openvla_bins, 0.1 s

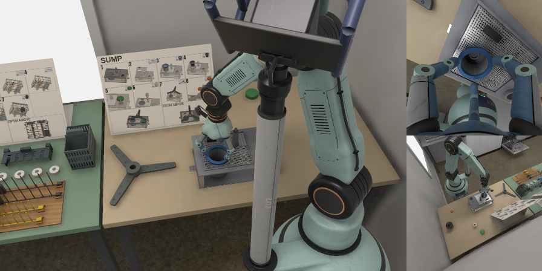R 47 44 1250, 3 68 73, 98 -17 12, 70, tips 0 -40 147, 40 23 146, -37 21 147. Base. Camera 1066, -2 -68 -74

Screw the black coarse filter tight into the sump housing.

134 114 117 128 122 121 87 128 130 128 126 127 128 130 127 128 128 128 128
